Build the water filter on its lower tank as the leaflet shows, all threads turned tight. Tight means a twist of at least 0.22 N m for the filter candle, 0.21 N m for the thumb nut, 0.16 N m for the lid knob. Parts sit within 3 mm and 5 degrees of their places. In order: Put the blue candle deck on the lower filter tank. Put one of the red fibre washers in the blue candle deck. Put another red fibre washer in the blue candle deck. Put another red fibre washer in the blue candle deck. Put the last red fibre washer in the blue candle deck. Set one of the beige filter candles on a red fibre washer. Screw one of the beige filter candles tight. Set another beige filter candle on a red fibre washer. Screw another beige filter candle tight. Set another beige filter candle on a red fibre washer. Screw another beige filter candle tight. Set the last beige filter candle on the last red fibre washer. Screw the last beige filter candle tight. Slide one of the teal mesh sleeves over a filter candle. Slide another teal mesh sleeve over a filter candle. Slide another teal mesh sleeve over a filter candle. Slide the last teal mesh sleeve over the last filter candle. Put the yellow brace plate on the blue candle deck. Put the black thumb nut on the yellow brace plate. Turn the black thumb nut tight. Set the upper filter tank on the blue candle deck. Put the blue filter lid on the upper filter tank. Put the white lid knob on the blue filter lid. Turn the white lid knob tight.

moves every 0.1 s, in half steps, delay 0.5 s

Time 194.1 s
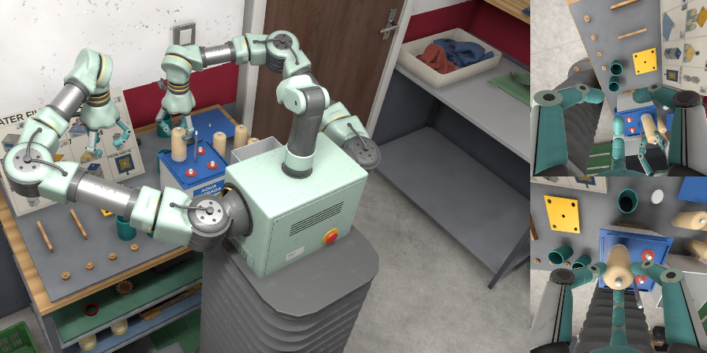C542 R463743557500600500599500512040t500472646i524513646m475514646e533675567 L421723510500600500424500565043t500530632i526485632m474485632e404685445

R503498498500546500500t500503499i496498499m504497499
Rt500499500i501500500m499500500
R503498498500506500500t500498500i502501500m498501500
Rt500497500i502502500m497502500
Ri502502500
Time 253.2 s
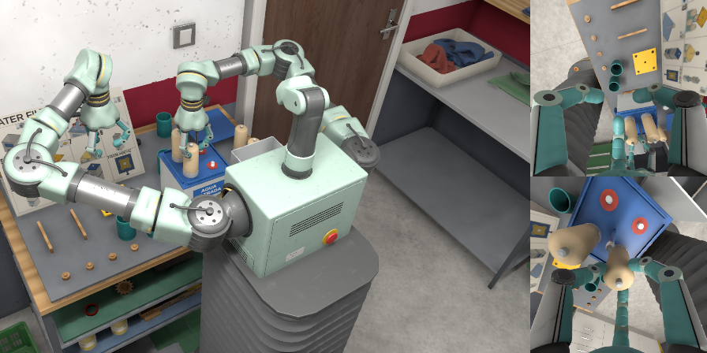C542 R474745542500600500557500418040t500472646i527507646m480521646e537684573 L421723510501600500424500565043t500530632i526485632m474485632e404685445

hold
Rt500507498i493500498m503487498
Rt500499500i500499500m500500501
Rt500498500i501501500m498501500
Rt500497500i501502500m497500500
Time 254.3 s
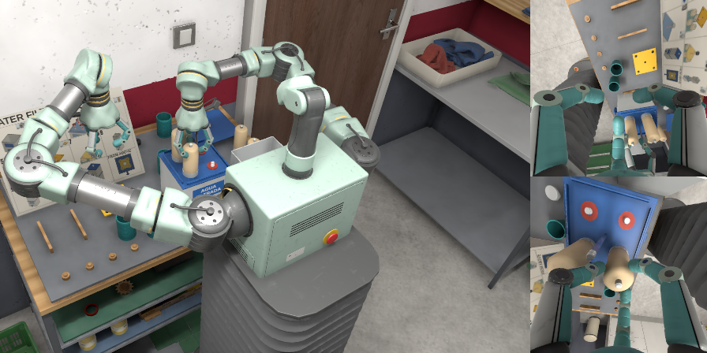C542 R474745542500600500527500404044t500470646i526509646m480525646e537686573 L421723510501600500424500565043t500530632i526485632m474485632e404685445

R564470574500490500500
R576504587500486500500
R582528595500486500500
R581534598500486500500
R580534596500486500500
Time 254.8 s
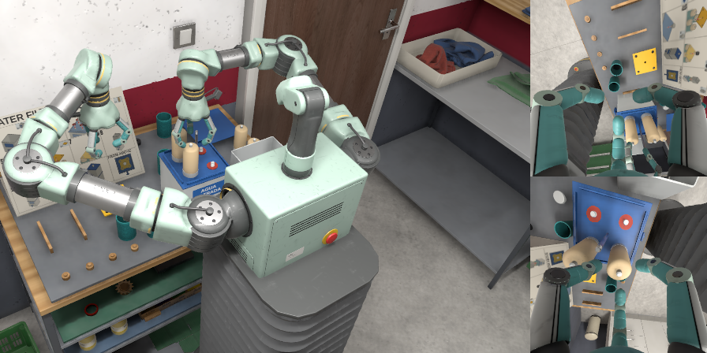C542 R475735544500600500527500404056t500464647i532518646m470520646e538680573 L421723509501600500424500565043t500530632i526485632m474485632e404685445

R581532594500486500500
R582534593502486499500
R582534595502486499500
R580536596500486500500
R579538595500486500500
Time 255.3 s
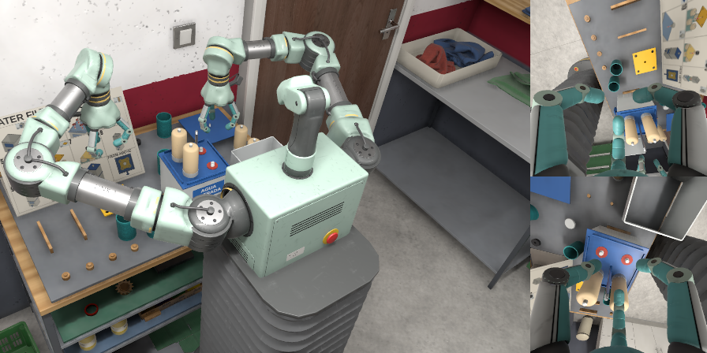C542 R490737562500600500535500406057t500464647i532518646m469519646e558680581 L421723510500600500424500565043t500530632i526485632m474485632e404685445

R575550588500486500500
R567566579502488499500
R554588561503490501500
R538602543
R523598523500496500500
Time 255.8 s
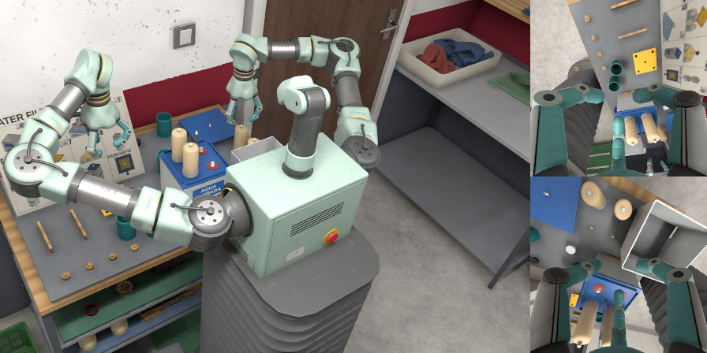C542 R509746586500600499547499412057t500464647i532518646m469519646e578684585 L421723510500600500424500565043t500530632i526485632m474485632e404685444

R511580510500498500500
R504548502
hold
hold
hold
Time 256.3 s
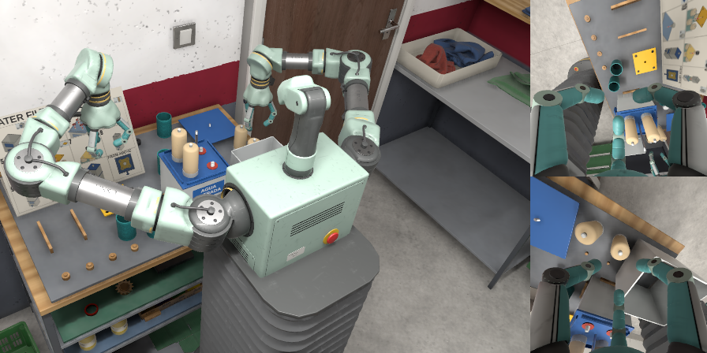C542 R521762601500600500553500415057t500464647i532518646m469519646e590694586 L421723510500600500424500565043t500530632i526485632m474485632e404685445

hold
hold
hold
R499496498
hold
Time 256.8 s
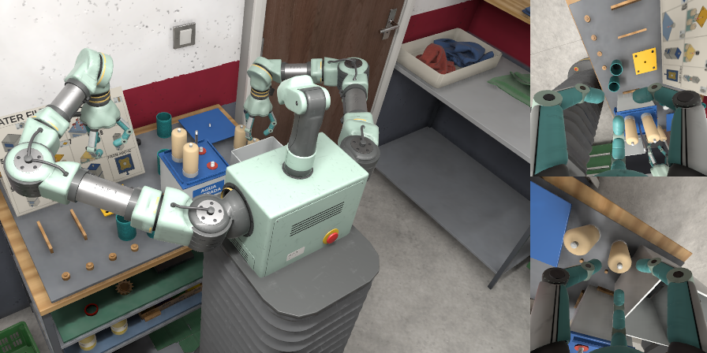C542 R522773602500600500554500416057t500464647i532518646m469519646e590700587 L421723510500600500424500565043t500530632i526485632m474485632e404685445

hold
R501498497
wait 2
R505520497
R507540496t500501500i498499500m501499500
R509548495t500504499i496498499m504497499
R505542497t500501500i498499500m501499500
R503534498t500504499i495497499m505497499
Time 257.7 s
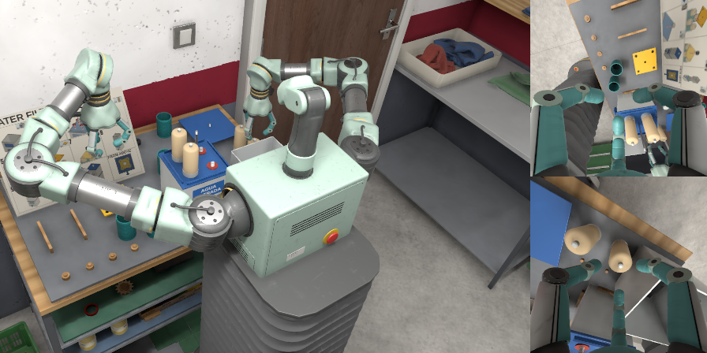C542 R522773602500600500554500416057t500464647i532518646m469519646e590700587 L421723510500600500424500565043t500530632i526485632m474485632e404685445

R502528499t500503501i498499501m502498501
R501516497t500511501i491495501m509495501
Rt500501500i499499500m501499500
R501500497t500505498i492496498m508495497
Rt500509496i487492494m513492494
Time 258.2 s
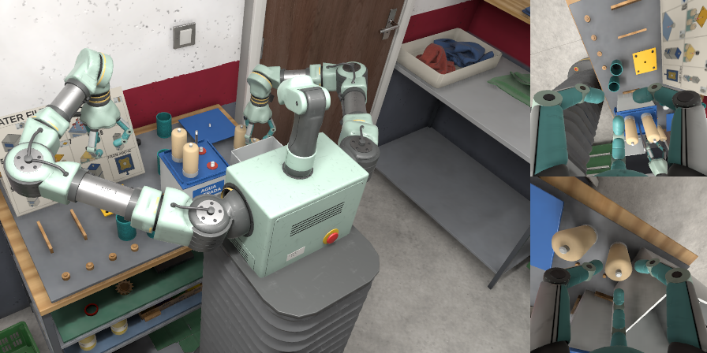C542 R523780602500600500554500416052t500466646i530517646m471517646e590705587 L421723510500600500424500565043t500530632i526485632m474485632e404685445

R502498499500502500500t500513495i484491493m516490493
R502494499500500500500
R502470499500490500500
R501440497500476500500
R497406495501462502500
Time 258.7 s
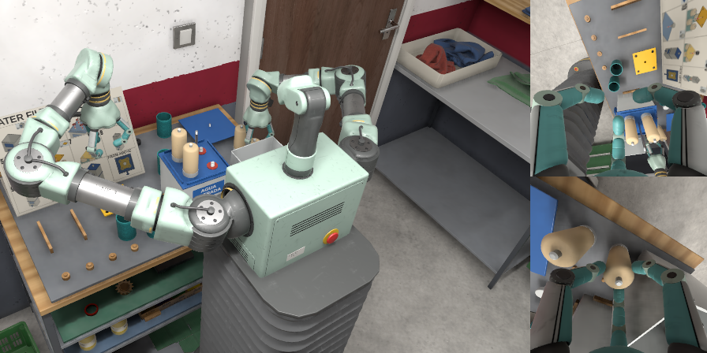C542 R523784602500600500554500416043t500470647i526515646m475515646e590707587 L421723510500600500424500565043t500530632i526485632m474485632e404685445

R494388490500452500500
R480380482500438500500
R464386468500428500500
R444402454500418500500
R430418442500414500500
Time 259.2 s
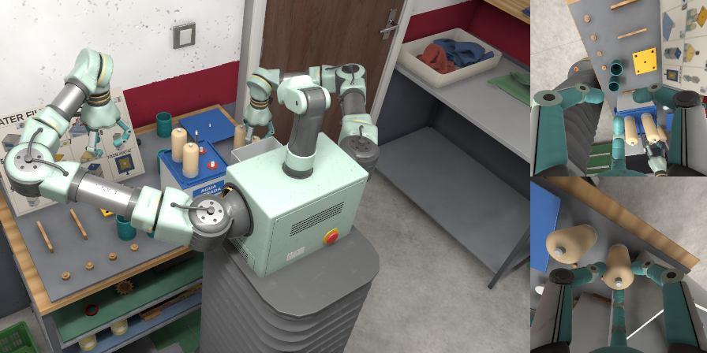C542 R523780602500600500559500419040t500472646i525514646m476514646e590705587 L421723510500600500424500565043t500530632i526485632m474485632e404685445

R420430434500410500500
R415438430500410500500
R415440430500410500500
R415442430500410500500
R415442430500410500500
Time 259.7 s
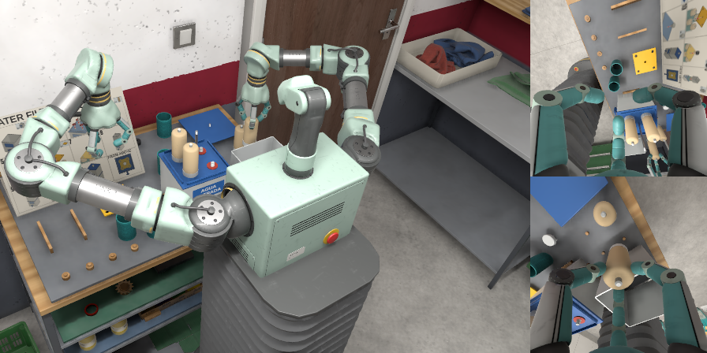C542 R517756597500600500590500456040t500472646i525514646m476514646e586689586 L421723510500600500424500565043t500530632i526485632m474485632e404685445

R415444430501410502500
R420454434499412503500
R430470442498416501500
R453500461500430500500
R475524478500448500500
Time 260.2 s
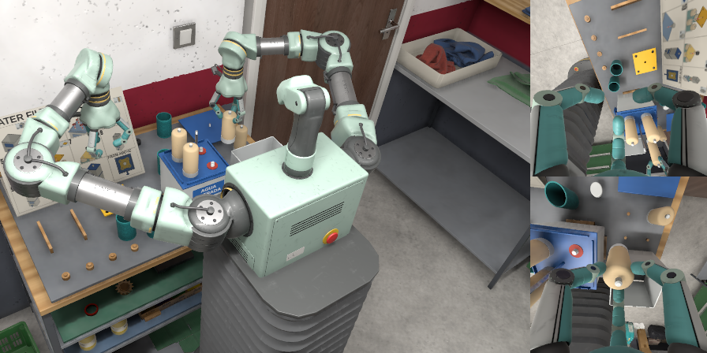C542 R500744584500600500598500517040t500472646i525514646m476514646e568678582 L421723510500600500424500565043t500530632i526485632m474485632e404685445

R495528491501470502500
hold
Rt500511496m514490494
hold
hold
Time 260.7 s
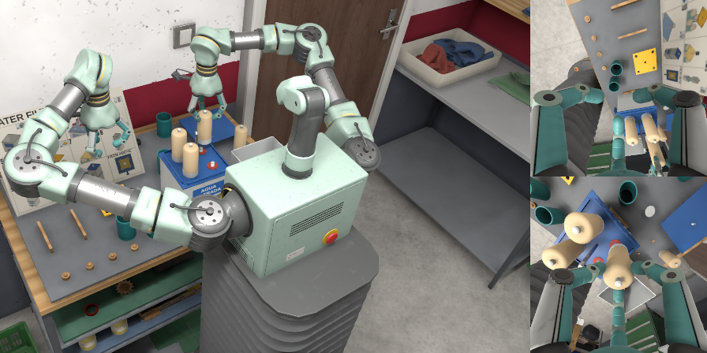C542 R480735569501600500562500579040t500472646i525514646m476514646e551672575 L421723509500600500424500565043t500530632i526485632m474485632e404685445

hold
hold
R504498500
R505498501
hold
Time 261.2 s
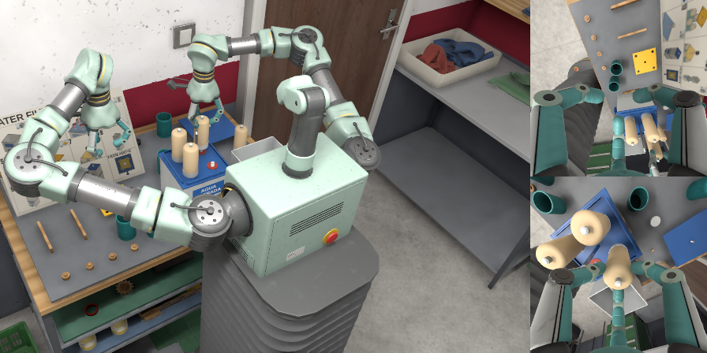C542 R479739568500600500551500586040t500471646i524514646m476514646e549674576 L421723510500600500424500565043t500530632i526485632m474485632e404685445

hold
hold
R505502497
R507506496
R507510496
